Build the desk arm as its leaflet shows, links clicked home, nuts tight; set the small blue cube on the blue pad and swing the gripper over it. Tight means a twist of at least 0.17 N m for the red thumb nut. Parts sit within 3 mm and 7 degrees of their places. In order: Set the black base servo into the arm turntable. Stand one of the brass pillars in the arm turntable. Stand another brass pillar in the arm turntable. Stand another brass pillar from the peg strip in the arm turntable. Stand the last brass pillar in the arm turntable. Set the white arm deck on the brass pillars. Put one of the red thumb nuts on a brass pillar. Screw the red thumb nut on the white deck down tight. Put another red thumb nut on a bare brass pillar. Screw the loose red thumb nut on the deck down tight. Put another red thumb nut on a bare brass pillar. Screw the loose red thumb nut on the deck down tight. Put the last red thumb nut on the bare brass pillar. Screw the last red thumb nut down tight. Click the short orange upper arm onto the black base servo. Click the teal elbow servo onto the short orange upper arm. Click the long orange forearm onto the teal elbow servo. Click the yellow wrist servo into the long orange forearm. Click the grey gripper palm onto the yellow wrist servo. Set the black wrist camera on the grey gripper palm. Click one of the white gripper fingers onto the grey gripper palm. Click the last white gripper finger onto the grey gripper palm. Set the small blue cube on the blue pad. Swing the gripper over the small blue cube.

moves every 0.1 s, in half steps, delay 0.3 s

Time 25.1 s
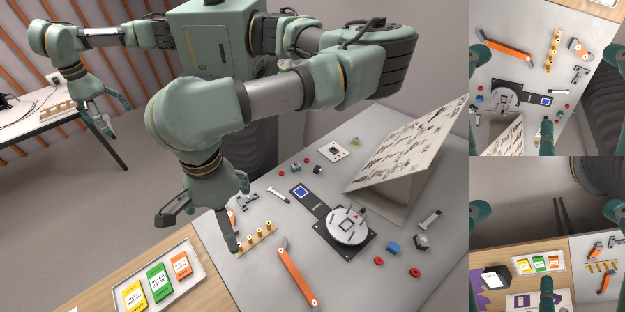C546 R380588391500600500600500503119t500432647i558534647m442534647e340538448 L484594302500600500400500506118t500568647i558467647m442467647e549539331

R439538535500396502500t500507500i490494500m510494500 L636564511500394500500t500493500i490505500m510505500
R441536535500402500500t500508500i490494500m510494500 L636564509500394500500t500492500i490506500m510506500
R450530529498418500500t500508500i490494500m510494500 L636562511500394500500t500491500i490506500m510506500
R461524523498436500500t500508500i490494500m510494500 L636562509500396500500t500491500i490506500m510506500
R478514516500462500500t500508500i489494500m511494500 L636564511500396500500t500491500i490506500m510506500
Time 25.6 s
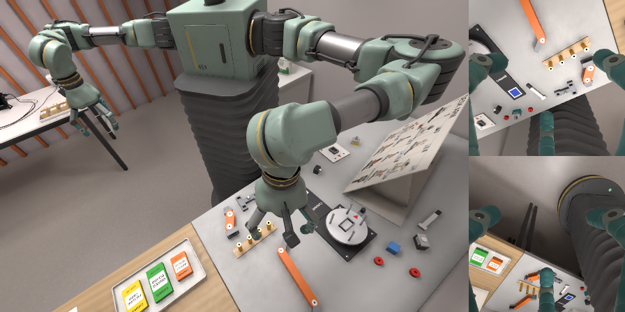C546 R367597398500600500569500572090t500442647i544525647m456525647e337541462 L513609304500600500425500434088t500558647i543475647m457475647e574550342

R491506508500482502500t500509500i489494500m511494500 L636564511500396500500t500491500i489506500m511506500
Rt500512500i495497500m505497500 L636564511500394498500t500488500i490506500m510506500
Rt500512500i495497500m505497500 L636562509500394498500t500488500i495503500m505503500
R500496502500500500500t500512500 L634562509500394500500t500487500i497502500m503502500
Rt500504499i493496498m507496498 L634562511500394500500t500496499i494504498m506504498
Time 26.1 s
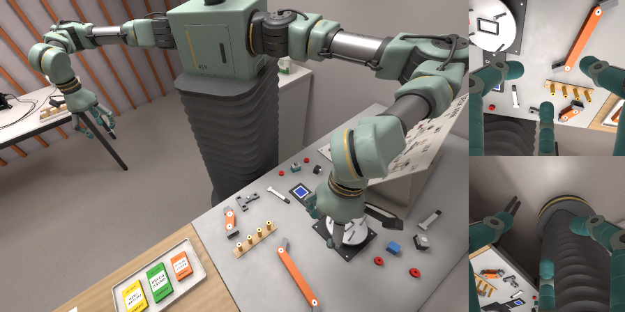C546 R361600401500600500545500589058t500457647i529517647m471517647e337542467 L543623307500600500494500400055t500543647i528484647m472484647e592556357

Rt500514495i480488491m520488491 L634562511500396500500t500486495i480512491m520512491
Rt500504499i496498499m504498499 L634562511500396500500t500497499i497502499m503502499
Rt500512497i490494496m510494496 L636562509498396500500t500488496i490506495m510506495
Rt500496502i511507504m489507504 L636562511498394500500t500502502i511494504m489494504
Rt500496502 L636562511500394498500
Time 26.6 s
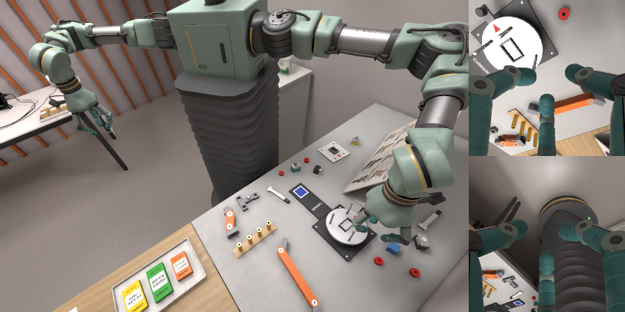C546 R361600401500600500545500589025t500473644i515508642m485509642e337542467 L572637309500600500567501426022t500526644i513492642m487492642e601556369

L632562512500396498500t500505503i510494504m490494504
L621556510500404498500
L607550508498416500500
L584536506498434500500
L562526506498452498500
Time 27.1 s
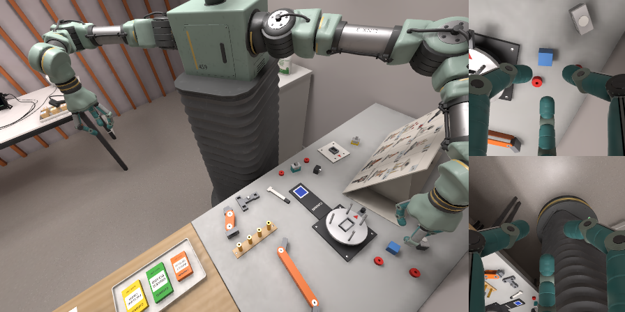C546 R361600401500600500545500589043t500470646i526515646m475515646e337542467 L601651311500600500600500495039t500528647i524487646m476487646e603556372

L533512504500472498500
L515504504
L503498504
hold
hold
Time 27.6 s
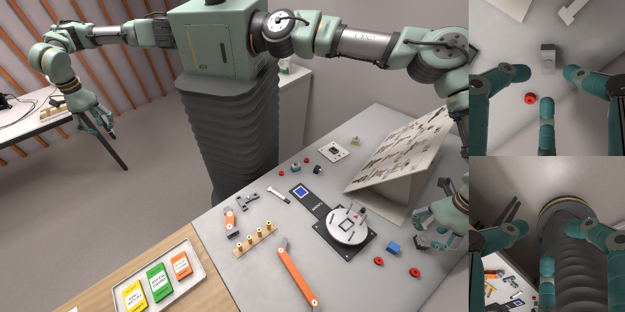C546 R361600401500600500545500589044t500470646i526515646m474515646e337542467 L613658312500600500596500529039t500528647i524486647m476486647e602559370

hold
hold
R499498506 L499494504
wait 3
L498496502
hold
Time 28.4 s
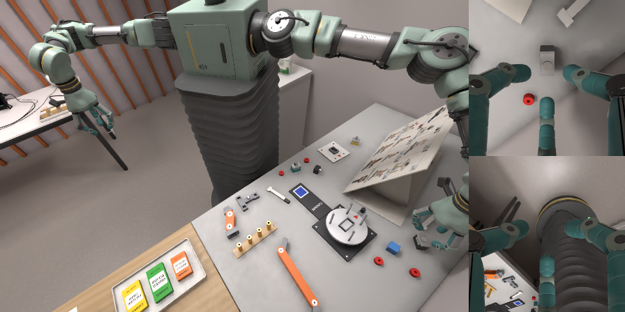C546 R361600401500600500545500589044t500470646i526515646m474515646e337542467 L613657312500600500596500529039t500528647i524486647m476486647e602559370

L498500502
L500514500
L500534498500498500500
L499548496
L497554496
L498550498
L500542502498500500500t500496500i496502500m504502500e478528477
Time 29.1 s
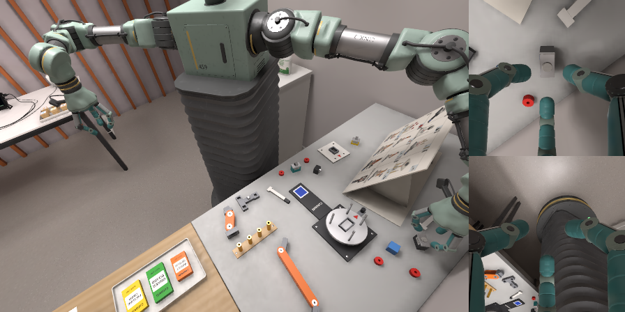C546 R361600401500600500545500589044t500470646i526515646m474515646e337542467 L613661312500600500595500530039t500528647i524486647m476486647e600562368

L501526504t500495500
Lt500495500i496503500m505502500
L498500502t500495500i496503500m505503500
Lt500495500i496503500m504503500
Lt500495500i495502500m504503500
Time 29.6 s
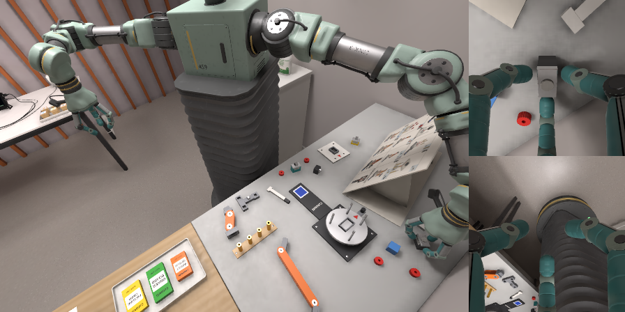C546 R361600401500600500545500589044t500470646i526515646m474515646e337542467 L613671311500600500595500530032t500524647i521488647m479488647e596568364

Lt500495500i495502500m505503500
Lt500497499i497502499m503502499
Lt500493496i492505495m509505495
Lt500489494i486509492m514508492
Lt500487494i484510491m515509491
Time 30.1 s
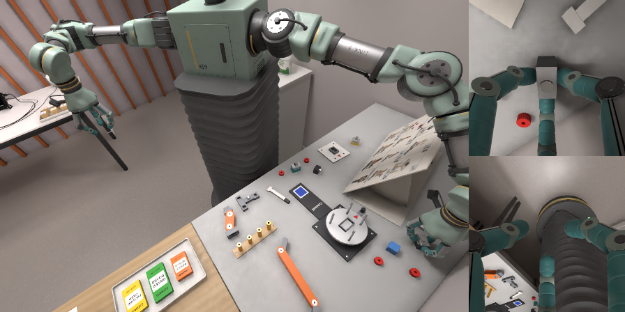C546 R361600401500600500545500589044t500470646i526515646m474515646e337542467 L613671311500600499595500530022t500519647i517490647m483491648e596568364

Lt500488494
Lt500488494i485510491
Lt500487494m515508492
Li484510491
Li484511490m515509491
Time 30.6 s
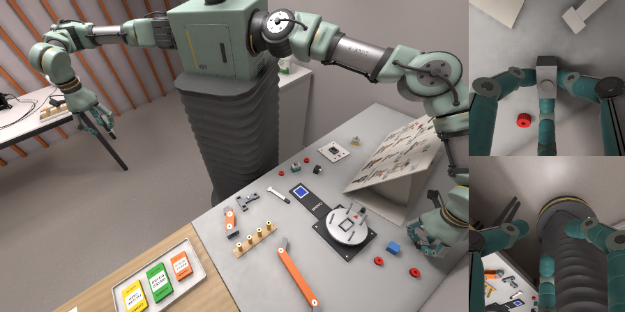C546 R361600401500600500545500589044t500470646i526515646m474515646e337542467 L613671311500600499595500530019t500517646i515491646m485492646e596568364

L500492502
L500476502
L496456501500502500500
L476438492500512500500
L448430483500528500500
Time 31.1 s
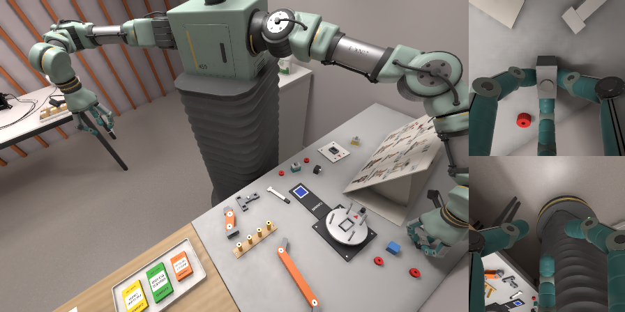C546 R361600401500600500545500589044t500470646i526515646m474515646e337542467 L613670311500600499595500530018t500517646i515491646m486492646e596567364

L416432470502548500500
L391440466502564500500
R498498502 L372446477502574498500
L367446496502578498500
L370444524502570500500
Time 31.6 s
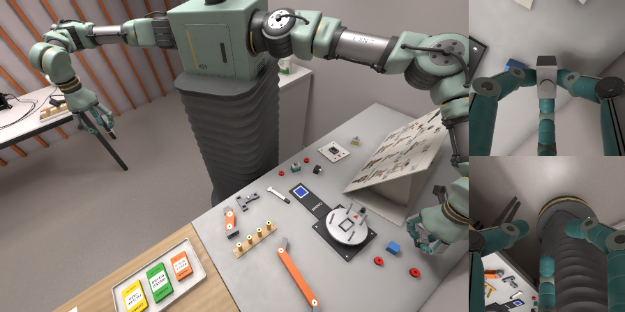C546 R361600401500600500545500589044t500470646i526515646m474515646e337542467 L602657307500600500600500506018t500517646i515491646m486492646e599560366

L378444545500558500500
L391446572500540500500i485512490m514508492
L403452586500524500500
L422472589
R500498502 L438498578
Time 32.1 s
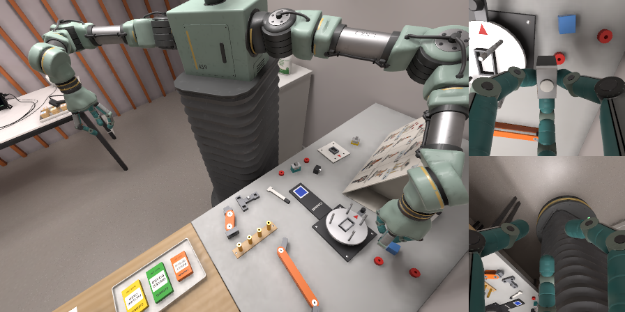C546 R361600401500600500545500589044t500470646i526515646m474515646e337542468 L574646311502600500591499459018t500518646i515491646m486492645e601557368

L464534553
L482558527
L493566509
L498554502
L500532502
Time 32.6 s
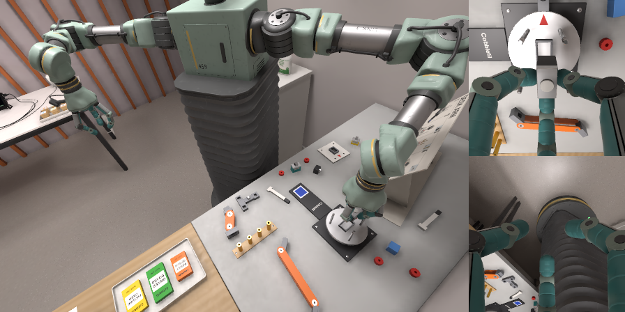C546 R361600401500600500545500589044t500470646i526515646m474515646e337542467 L562648325502600501589499455018t500518646i516492646m486492645e603556371

hold
hold
hold
hold
L498502500500500498500
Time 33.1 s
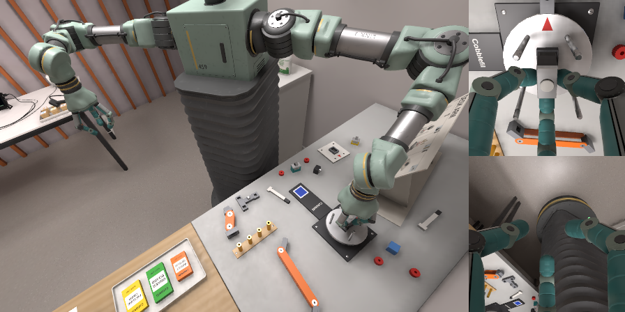C546 R361600401500600500545500589044t500470646i526515646m474515646e337542467 L562656325501600501589499455018t500518646i516492646m486492645e601558369

L498506498499498496500
L498512498t500486493i485512490m513509492
L500514500
L500514502
L501512504
L498510502
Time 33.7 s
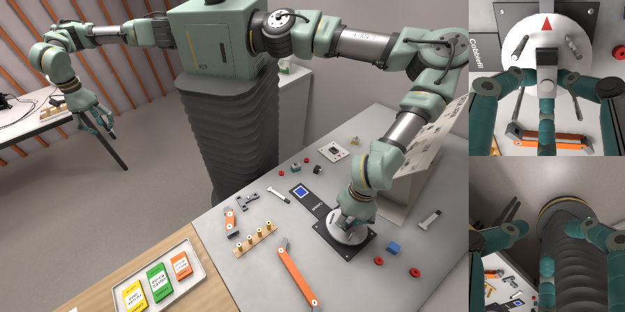C546 R361600401500600500545500589044t500470646i526515646m474515646e337542467 L562657324503600501590498456018t500518646i516492646m486492645e600559367

L498512502m512508494
L500508500
L500502502
Lt500487494i486511492m510507495
Lt500486493i485512490m512508493
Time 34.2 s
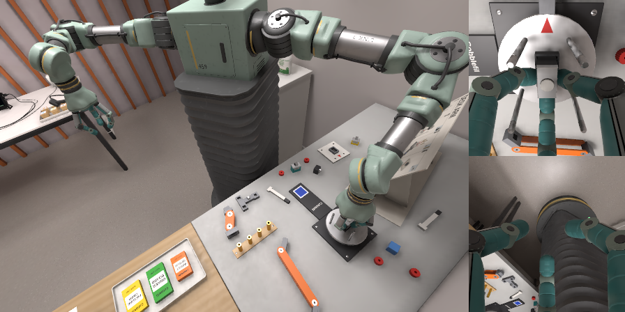C546 R361600401500600500545500589044t500470646i526515646m474515646e337542467 L562660324503600501590498456018t500518646i516492646m486492645e599561366

hold
Lt500489495i488510493m509506495
Lt500496498i496503498m503502498
Lt500501500i501500500m499500500
Lt500502500i502499500m498499500
Lt500503500i502499500m497498500
Lt500504500i503498500m496498500
L500498502t500504500i504497500m495497501
Lt500503500i503498500
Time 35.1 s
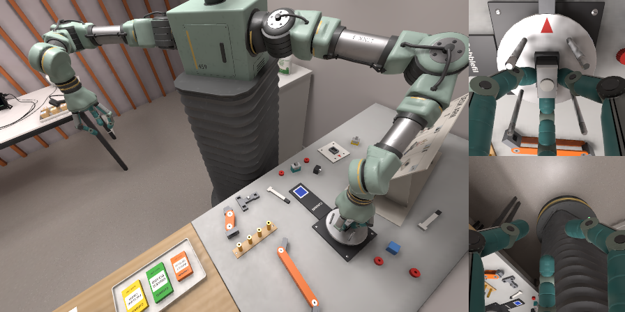C546 R361600401500600500545500589044t500470646i526515646m474515646e337542467 L562661324503600501590498456023t500520646i518491646m484491645e599561366

L500494502
L498476502
L498454502m499499500
L492424501
L482406503
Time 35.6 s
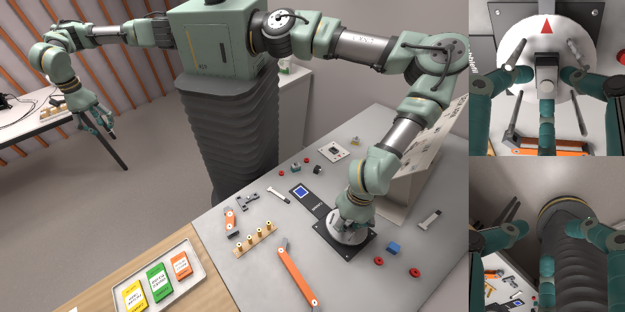C546 R361600401500600500545500589044t500470646i526515646m474515646e337542467 L562661324503600501590498456033t500525646i522488646m479488646e599560366

L449408509
L413424515
L380456521e460514444
L368486521e438524425
L377522519
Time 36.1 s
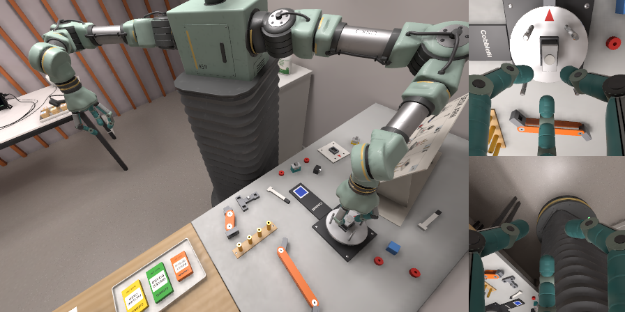C546 R361600401500600500545500589044t500470646i526515646m474515646e337542467 L557644325503600500590498456033t500525646i522488646m479488646e601557368

L399544517
L429552514
L451544512
L475526506
L489510504
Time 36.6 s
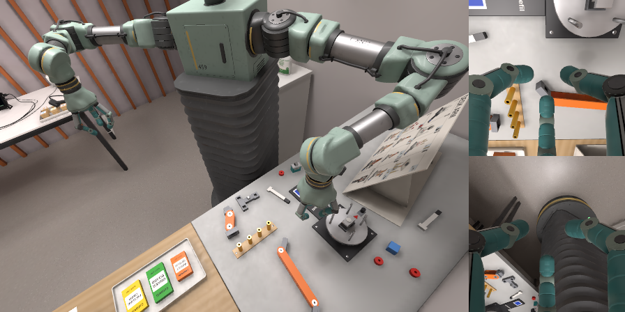C546 R361600401500600500545500589044t500470646i526515646m474515646e337542467 L531646328504600501590497456033t500525646i522488646m479488646e589563354

hold
hold
L500498502
hold
hold
L502498502
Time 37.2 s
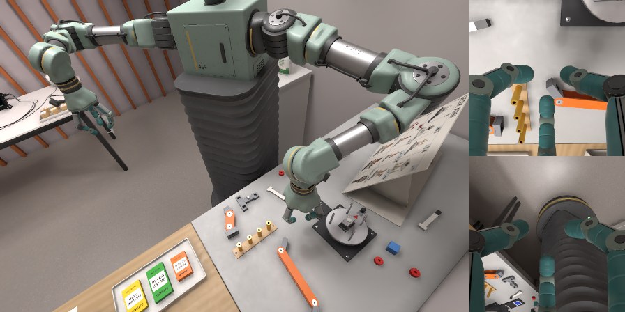C546 R361600401500600500545500589044t500470646i526515646m474515646e337542468 L527651329503600501590498456033t500525646i522488646m479488646e586565352

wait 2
B499496500
B498485500
B495469500
B493456500
B491449501
B491449501
B493456501
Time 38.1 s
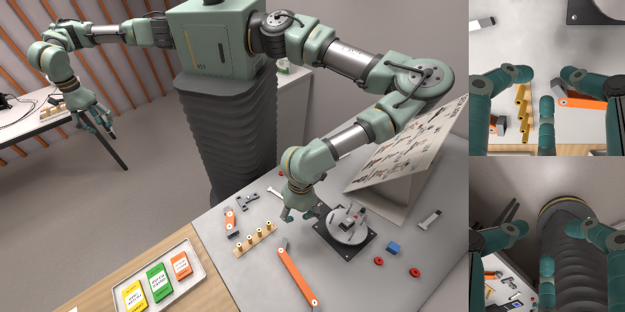C546 R356600405499600500545500589044t500470646i526515646m474515646e328542475 L522652333502600501590499456033t500525646i522488646m479488646e577565358

B495469500
hold
hold
hold
hold
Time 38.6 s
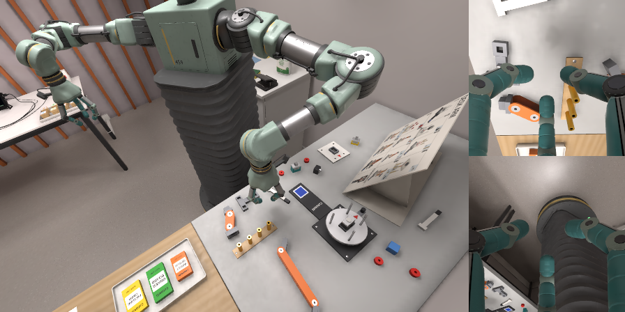C546 R335601420501600499545500589044t500470646i526515646m474515646e312542484 L501650348504600500590497456033t500525646i522488646m479488646e562565370

hold
hold
hold
L500498502
hold
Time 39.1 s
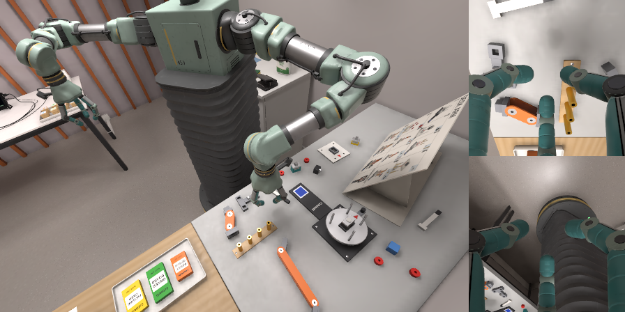C546 R338600418500600500545500589044t500470646i526515646m474515646e313542485 L504651346503600501590498456033t500525646i522488646m479488646e562565370

hold
hold
hold
hold
L498498490498482500500i499500500
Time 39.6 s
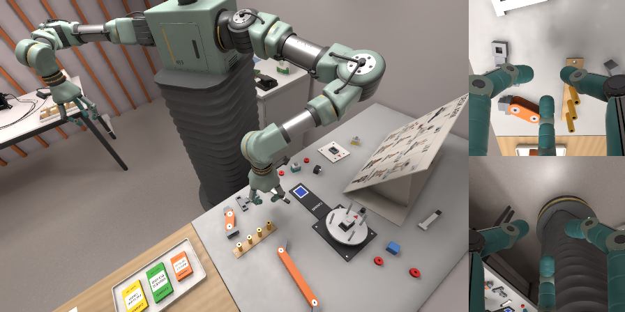C546 R337600418500600500545500589044t500470646i526515646m474515646e313542485 L503651346503600501590498456033t500525646i522488646m479488646e562565370

L500500476498462500500t500496498i495502498m505503498
L499504460498436502500t500497500i498501500m502501500
L499504449498420502500t500498499i497501499m503502499
L498504443497410505500t500494498i492505497m508505497
L498504443496412503500t500500501i499500500m501500500
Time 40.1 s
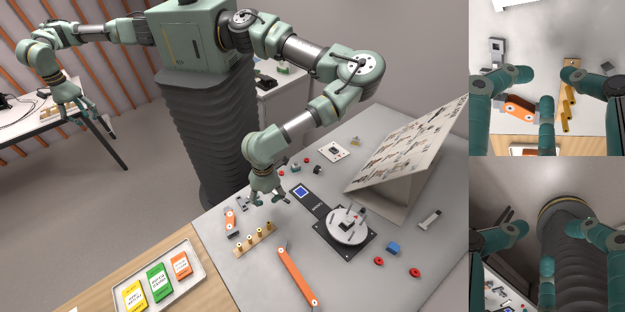C546 R337600419500600500545500589044t500470646i526515646m474515646e313542485 L503651344503600500595497468029t500523645i520489645m481489645e562566369

L498502454498424502500t500496499i495503498m505503498
L498502466498442502500t500502501i501499501m499499501
L501500480498466502500t500495498i494503498m506504498
Lt500503502i504498503m496498503
hold
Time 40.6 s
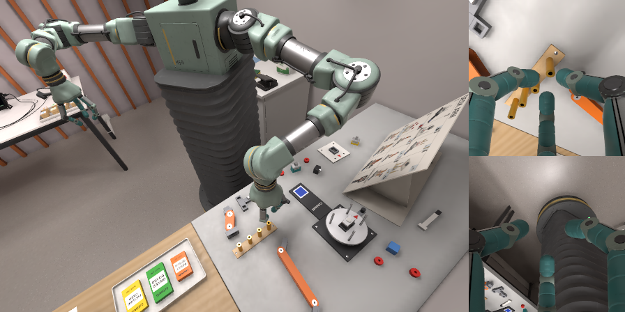C546 R337600418500600500545500589044t500470646i526515646m474515646e313542485 L503653332501600500596499529019t500519645i515492644m486492644e558569368

hold
hold
L500516502i501499500
L502536502500500498500
L502552502
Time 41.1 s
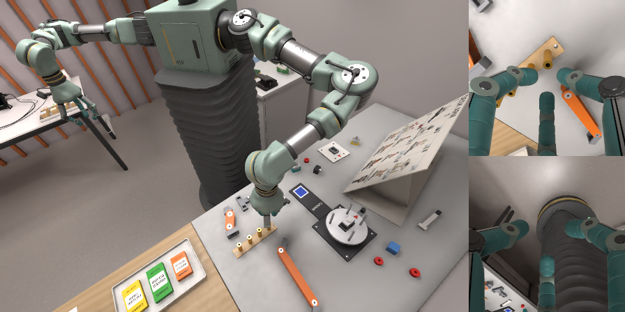C546 R337600419500600500545500589044t500470646i526515646m474515646e313542485 L503653330500600500592500539025t500521647i518490647m483490647e558570368

L502556502e480522491
L502552502
L500544502t500495500i496502500m504502500
L501528504t500494500m505503500
Lt500494500i496503500m505503500
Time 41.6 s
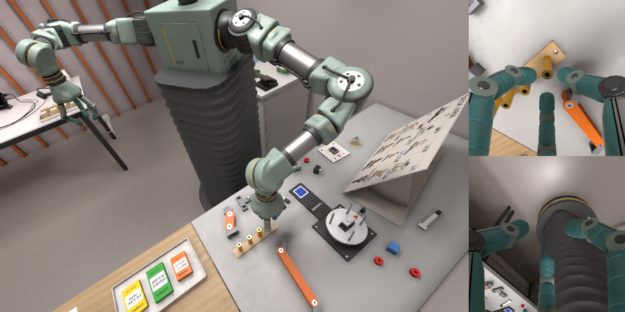C546 R337600418500600500545500589044t500470646i526515646m474515646e313542485 L503662330501600500592499539026t500521647i518489647m482490647e556574366

Lt500494500i496503500m505503500
Lt500494500i496503500m505503500
Lt500494500i495502500m505503500
Lt500498499i498501499m502501499
Lt500495497i494504496m507504496
